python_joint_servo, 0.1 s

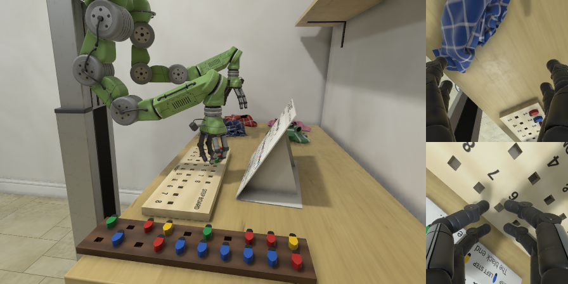R joints 8 -26 55 85 118 151 -20, 413 -242 77, 0 1 -100, -63 78 0, 18, tips 19 -17 146, 18 17 147, -18 17 146, -18 -17 146. L joints 15 -4 82 37 117 152 -121, 520 312 189, 0 0 -100, 73 -68 0, 126, tips 18 74 147, 18 -74 147, -18 -74 147, -18 74 147. Torso joints 711. Base. Camera 406 -1120 379, 1 96 -27, 100 0 1
right.servo_j([0.140, -0.449, 0.957, 1.487, 2.052, 2.641, -0.346])
right.gripper.move(0.018)
right.move_thumb(0.019, -0.017, 0.146)
right.move_index(0.018, 0.017, 0.147)
right.move_middle(-0.018, 0.017, 0.146)
right.move_ring(-0.018, -0.017, 0.146)
left.servo_j([0.258, -0.076, 1.425, 0.648, 2.042, 2.649, -2.113])
left.gripper.move(0.126)
left.move_thumb(0.018, 0.074, 0.147)
left.move_index(0.018, -0.074, 0.147)
left.move_middle(-0.018, -0.074, 0.147)
left.move_ring(-0.018, 0.074, 0.147)
torso.move(0.711)
base.move(0.000, 0.000, 0.000)

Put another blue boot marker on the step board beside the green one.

right.servo_j([0.310, -0.418, 0.933, 1.480, 2.028, 2.658, -0.202])
right.move_index(0.018, 0.017, 0.146)
right.move_middle(-0.018, 0.016, 0.146)
left.servo_j([0.257, -0.076, 1.420, 0.652, 2.044, 2.646, -2.110])
torso.move(0.712)
